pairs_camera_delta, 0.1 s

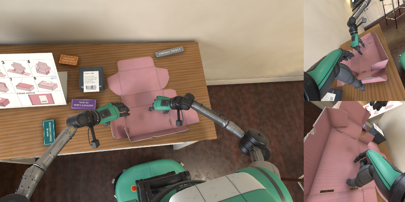R 31 55 1139, -14 30 94, -98 -20 -8, 42, tips 14 8 125, 15 84 126, 6 45 64, -11 43 57, -22 42 52. L -160 82 962, 7 23 97, -88 47 -5, 96, tips 15 11 123, 21 -104 125, 4 -104 125, -13 -104 122, -28 -103 103. Base. Camera 1105, 13 -32 -94

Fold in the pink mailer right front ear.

R: position x=+23 y=-7 z=-14 rotation rx=+0.2 ry=-0.8 rz=+8.3 grip=+3 thumb thumb_x=+1 thumb_y=-5 thumb_z=-1 index index_x=+0 index_y=+6 index_z=-1 middle middle_x=+0 middle_y=-1 middle_z=+6 ring ring_x=+0 ring_y=-2 ring_z=+5 little little_x=+1 little_y=-2 little_z=+4 | L: position x=+38 y=-9 z=+14 rotation rx=-3.1 ry=-7.3 rz=-0.1 grip=-8 thumb thumb_x=+0 thumb_y=-12 thumb_z=+3 index index_x=+0 index_y=+7 index_z=+2 middle middle_x=+0 middle_y=+1 middle_z=+1 ring ring_x=+0 ring_y=+5 ring_z=+0 little little_x=+0 little_y=+4 little_z=+2 | base forward=+0 left=+0 turn_left=+0.0
